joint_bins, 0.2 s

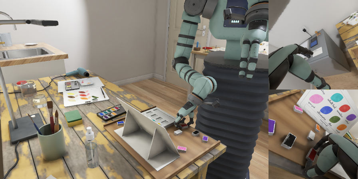R joints 5 12 -36 95 5 -100 112, 374 -167 758, 0 0 -100, 76 -65 0, 22, tips 13 15 90, 13 63 91, 5 36 63. L joints 68 16 -41 82 65 -116 93, 566 -2 1090, 0 0 -100, -100 0 0, 81, tips 13 10 103, 18 -89 104, 3 -89 105. Torso joints 341. Base. Camera 1067 -34 1209, -81 -44 -37, -48 88 -1

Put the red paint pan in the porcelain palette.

128 128 128 128 128 128 128 58 128 130 128 129 125 128 128 128 128 128 128 128 128 128 128 128 255 128 128 128 128 128 128 128 128 128 128 128 128 128
